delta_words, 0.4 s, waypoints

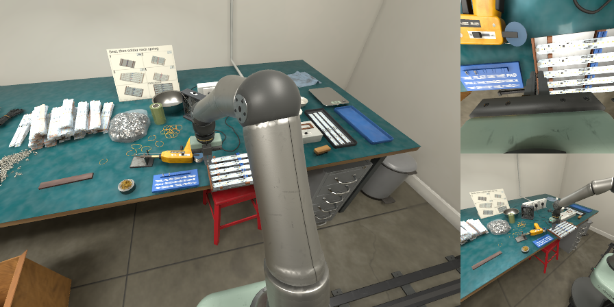R -89 573 545, -1 100 0, 98 0 20, 4. Base. Camera 641, 0 70 72, 100 0 0

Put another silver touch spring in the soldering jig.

R right 136 down 17 away 24 ccw 1 open 2 B500500500
